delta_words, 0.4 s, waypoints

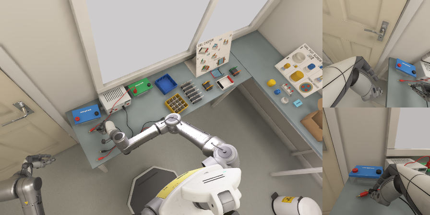R -190 1167 351, -57 82 1, -17 -13 98, 0, tips 17 40 134, 17 62 135, 7 49 68, -11 47 60. L -385 1008 139, 61 70 38, 77 -41 -49, 10, tips 15 -32 134, 16 -69 135, 7 -46 79, -11 -43 71. Base. Camera 2029, 17 89 42, 98 -18 0

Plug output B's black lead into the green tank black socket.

R right 72 up 46 away 86 tipaway 18 ccw 17 tipright 11t504536482i508466481m500499500r500499500 L right 0 tipaway 0 close 1t500500500i500501500m500500500r500500500 B500500500
